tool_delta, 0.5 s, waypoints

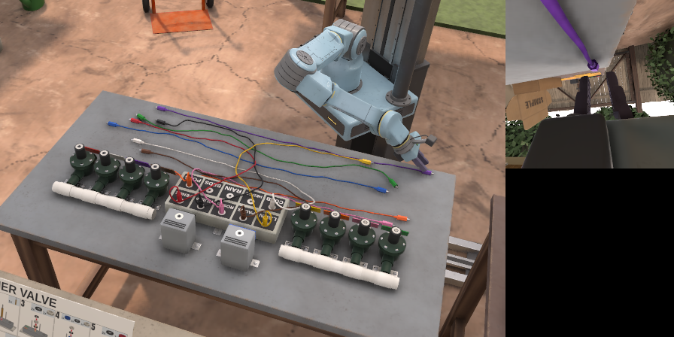R 573 1235 1306, 70 67 -25, 33 1 94, 23. Base. Camera 1268, 2 69 72, 100 -3 0

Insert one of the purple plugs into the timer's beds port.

R514501520500500500500 B500500500
